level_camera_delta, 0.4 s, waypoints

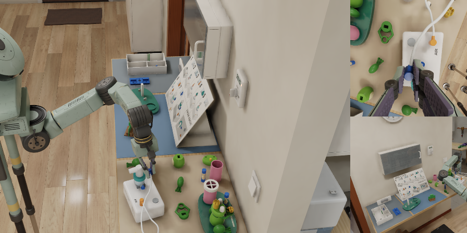R -54 1150 1134, 14 99 -7, -91 11 -40, 13. Base. Camera 1333, 2 62 79, 100 -4 0

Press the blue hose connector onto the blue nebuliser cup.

R478544490509484517487 B500500500
